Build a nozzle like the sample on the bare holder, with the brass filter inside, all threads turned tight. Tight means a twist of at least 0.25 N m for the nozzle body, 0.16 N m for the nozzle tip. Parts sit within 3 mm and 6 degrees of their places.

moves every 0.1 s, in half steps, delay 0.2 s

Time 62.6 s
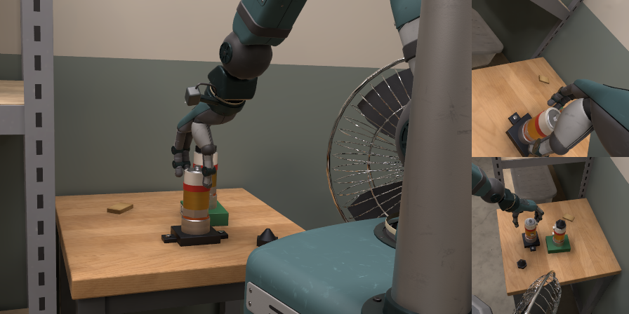C510 R484553491500600500446500584069t515505624i521589625m504588625e537438416

R543500496500508500500
R531500491
R522500491499502498500
hold
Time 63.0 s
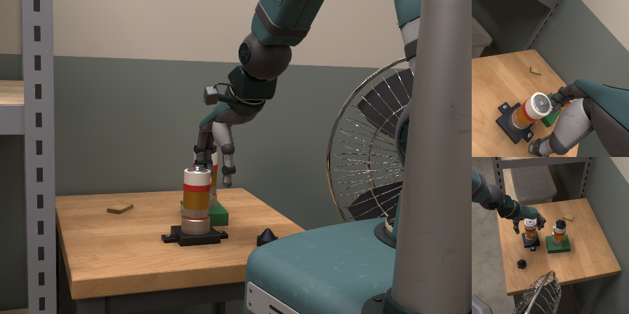C510 R493552492499600500452499588069t515505624i521589625m504588625e540437415

R504500500500500500500
hold
hold
R502482504500502500500t500495500i500505500m500506500
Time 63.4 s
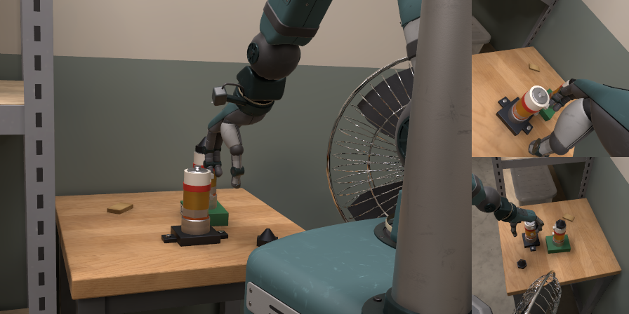C510 R496552491500600500453500588069t515505624i521589625m504588625e541436413

R510470506500504500500t500484499i500514500m500518500
R541486501500510500500
R571518494500516500500t500489499i500508499
R582546493500518500500i500504498
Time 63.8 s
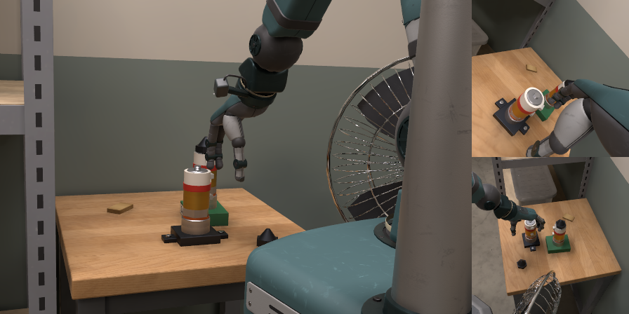C510 R498549492500600500455500589091t515494624i521600626m504600626e543436411

R576560494500516500500
R556572496499512498500
R535574498499508498500
R518562500
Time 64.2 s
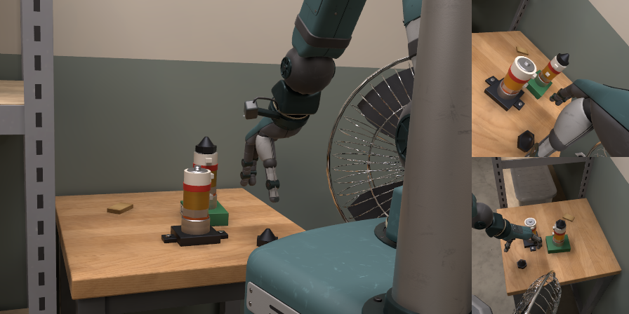C510 R513559490499600500466500594096t515488623i521602625m504606626e545436413

R507542501
R503520501
hold
hold
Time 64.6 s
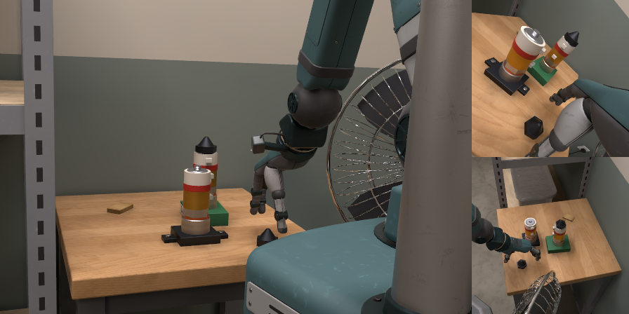C510 R516570490500600500468500595096t515488623i521602626m504606626e542440424

hold
Rm500499500
Ri498504498m500483499
Ri496504498m500456487
Ri495504498m502444463
Rm502460455
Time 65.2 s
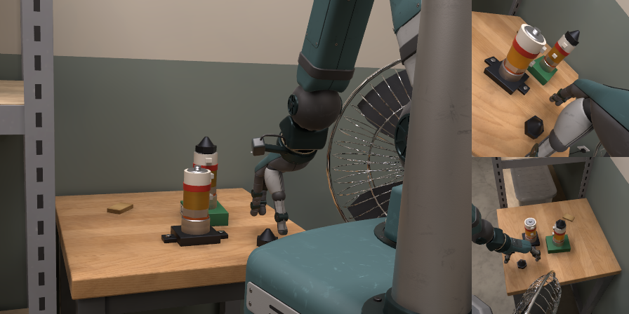C510 R516570490500600500468500595096t515488623i521602625m504601626e542440424

Rm502482468
hold
Rm500498493
Rm500500495
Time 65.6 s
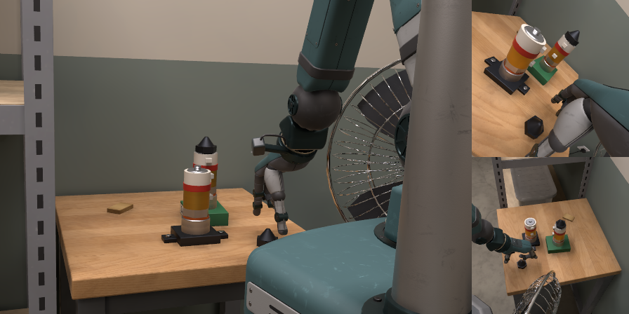C510 R516570490500600500468500595071t515488623i516602625m506545582e542440424

hold
R500510500t500515501i499490500
R501532497t500517501i499489500
R501544497t500514501i499489500
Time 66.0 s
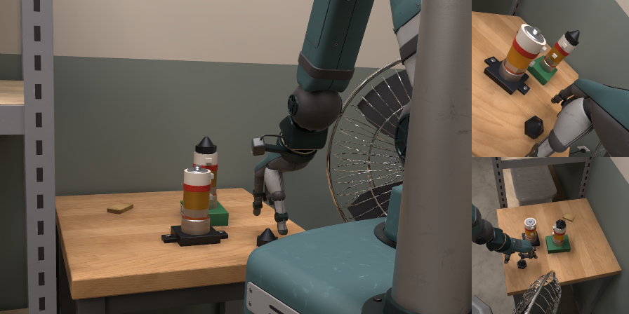C510 R516570490500600500468500595070t515488623i516602625m506544575e542440424

R500538500t500512500i500490500
R500524500t500514500i500488500
Rt500513500i500489500
R500502500t500511500i500489500
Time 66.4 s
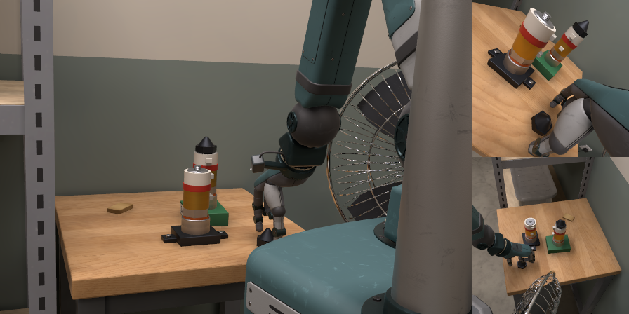C510 R516578490500600500468500595042t515508624i515586626m506544575e539444432

Rt500509500i500488500
Rt500508500i500489500
Rt500502500i500493500
Rt501501499i501496499
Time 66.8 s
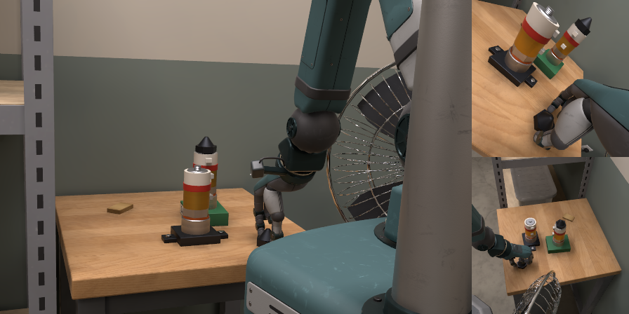C510 R516579490500600500468500595021t515522625i515572626m506544574e539444432

Rt501508498i501489497m500500498
Rt501516496i502483495m500500497
Rt501518496i502483495m500500497
Rt502519495i503482495m500500497
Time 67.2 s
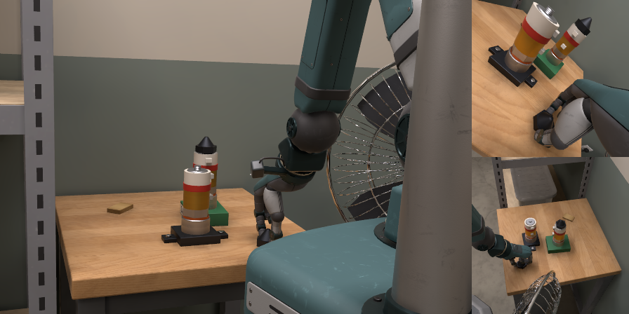C510 R516579490500600500468500595020t515522624i515568625m506544573e539444432

Rm500500497
Rt501518496m500500497
R500488500m500500497
R498466501
R494438501500498500500m500500497
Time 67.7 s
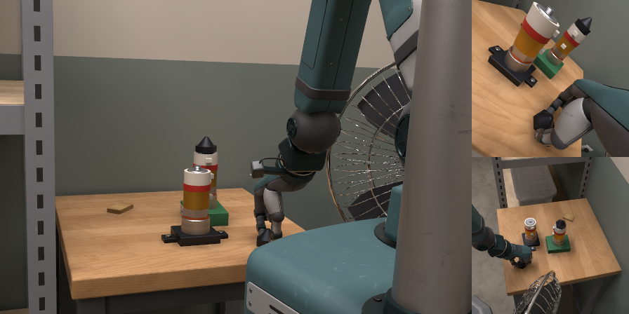C510 R516579490500600500468500595019t515523624i516568625m506544568e540444432

R480414501500496500500
R466402504500492500500m500500497
R451400505500488500500
R438408507500486500500
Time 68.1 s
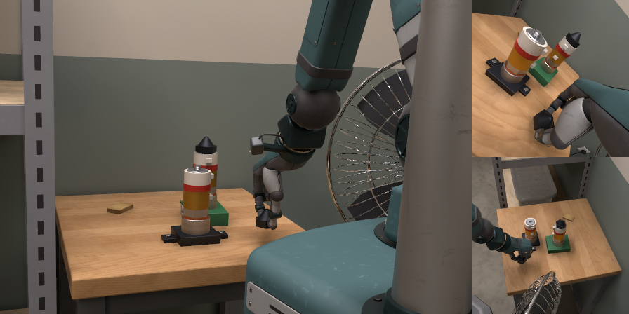C510 R514567490500600500467500594019t515523624i516568625m506544566e542439422

R426416509500484500500m500501499
R415434510500482500500
R406460510500482500500
R414486508500484500500
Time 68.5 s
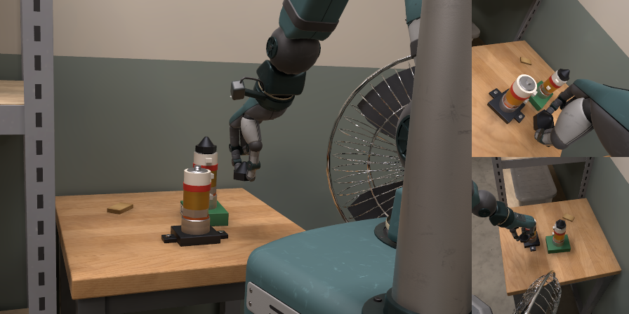C510 R500546492500600500456500590019t515523624i516568625m506544563e545435408

R437506505501490502500
R464512501501494502500
R486508498
hold
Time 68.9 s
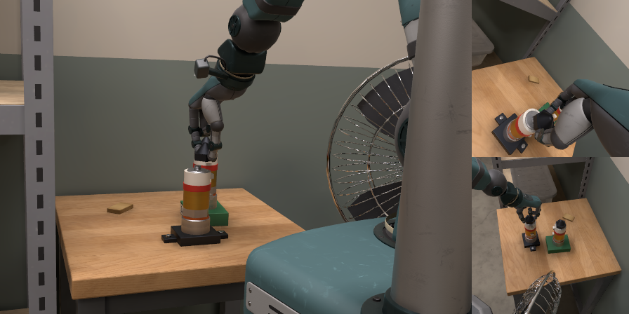C510 R486543494500600500448500585019t515523624i516568625m506545563e541436412

hold
hold
R500504500
R500508500
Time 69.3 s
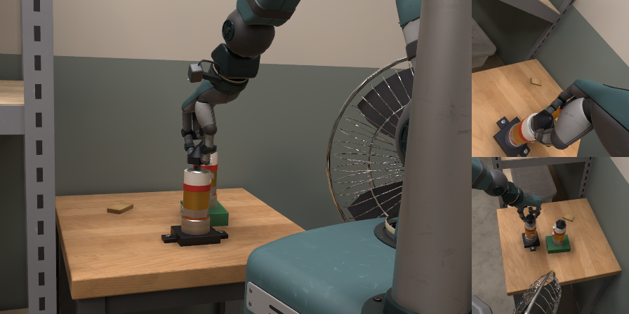C510 R485544494500600500447500585019t515523624i516568625m506545563e540437413

R500508500
R500506500
hold
R500502500t502519495
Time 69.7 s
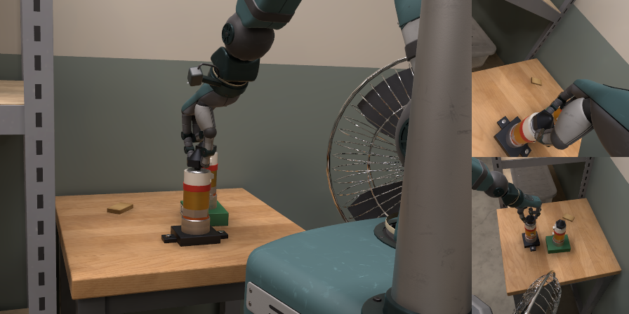C510 R484546494500600500447500585019t515523624i516568625m506545563e539437414

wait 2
Rt501509498i501491498
R496500497t500499500i500499500
R478500484500494500500t500498500i500502500
R467500472500490500500t500496500i500504500
R505500470500498500500t501496500i500506500m500499503
R553500484500510500500t501497500m500500506
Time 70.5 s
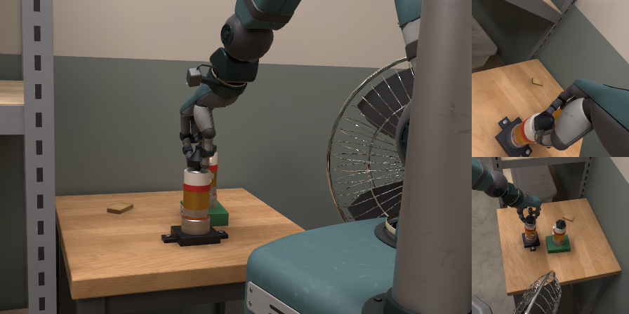C510 R483546493500600500446500584022t514521624i515569626m506545563e539437414

R570498531500518500500m500500506
R557500572497520499500t500500501m500500506
R494500562499506498500i499489499m500499505
R427502520500488500500t500501500i500497500m500499504
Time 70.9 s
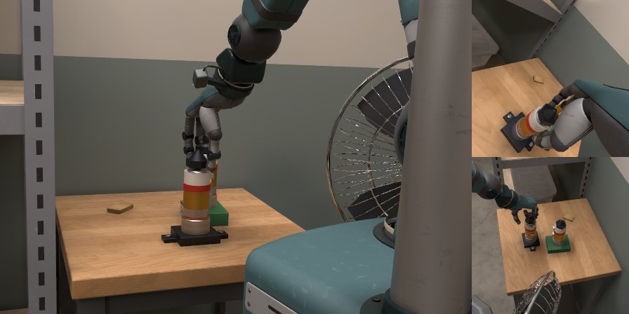C510 R488546492500600501449499586033t515517624i516585626m506544568e541436411

R412500460502478499500
R440498423503478501500i500501500
R510498441501496502500t510512500
R575500484498514501500t503505500
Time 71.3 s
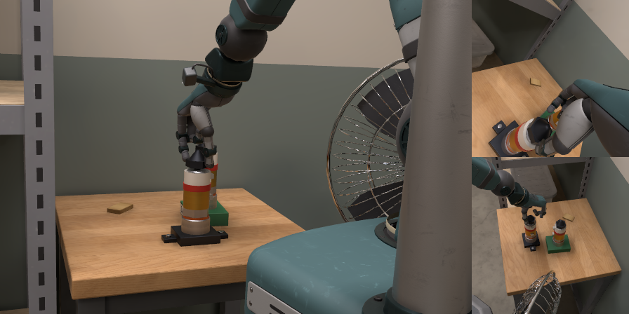C510 R479546493500600500443500582033t511512624i515575626m506543574e537437414

R589500542498524501500t500501500
R563502578500522500500t499499500
R496502561500506500500i499489499
R429500519500486500500i500497500
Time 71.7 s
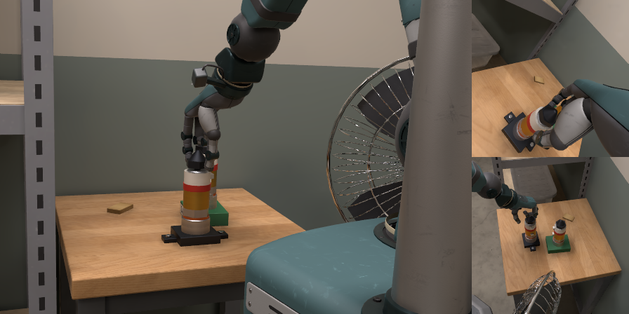C510 R488546491500600500449500586030t516519624i516584626m506543574e541436411

R412500460501476497500
R438498424502478499500i500501500
R510498441501496502500t510512500
R575500484499514503500t503505500
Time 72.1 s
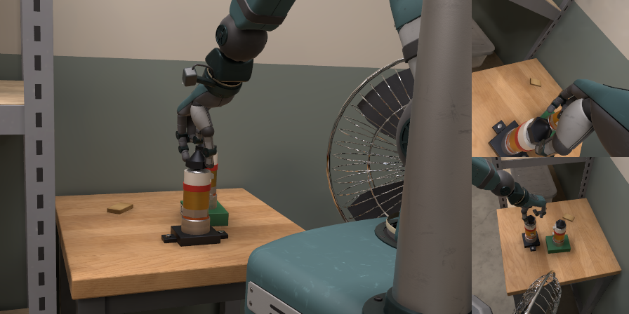C510 R479546493501600500443500582033t511511624i515575625m506543574e537438414

R591500541498524501500t500501500
R563504578499522498500
R496502561500506500500i499489500
R429500519500488500500i500497500
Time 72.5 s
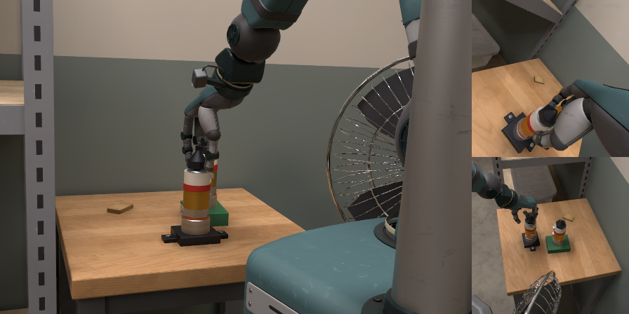C510 R488546491500600500449500586030t516519624i516585625m506543574e541436411

R412500460502478499500
R438498424502478499500i500501500
R508498442501496502500t510511500
R575502484500514500500t503504500
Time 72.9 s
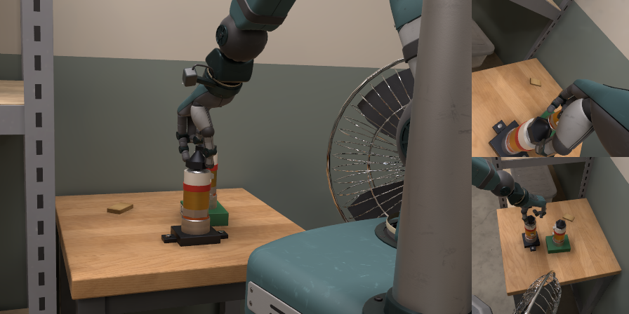C510 R481547496500600500445500584036t507508624i515575625m506543574e537438416

R591502541500524500500
R562502576499522498500t499500500
R494500562499506498500i499490499
R429500519500488500500i500497500
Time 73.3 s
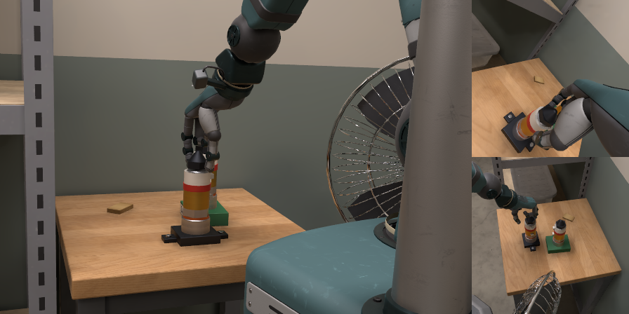C510 R488546492500600501449499586031t516518624i516584626m506543574e541436412

R414500459502478499500
R437500422501478502500i500501500
R508500442501496502500t510511501
R576502485500514500500t503504500
